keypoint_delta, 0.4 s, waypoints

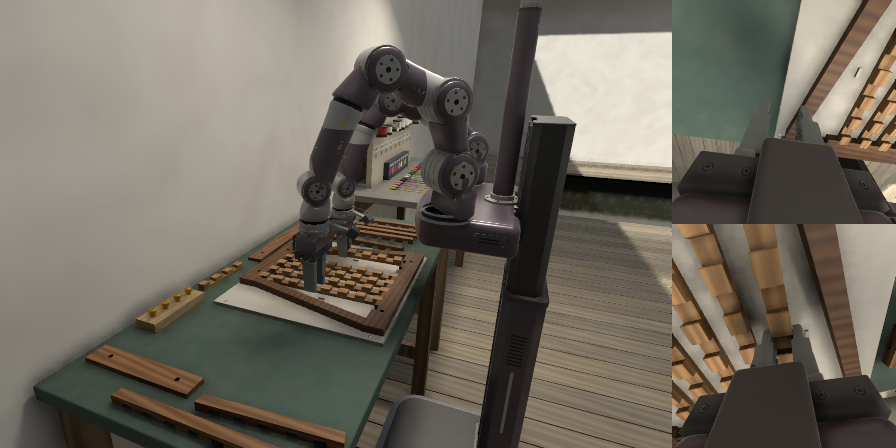R 33 510 1202, 5 99 11, 39 -12 91, 22. L -44 436 841, 0 100 0, 39 0 92, 34. Base. Camera 566, 0 33 94, 100 -1 0

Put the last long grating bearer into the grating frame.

R503513498508497519492502479 L500500500 B500500500
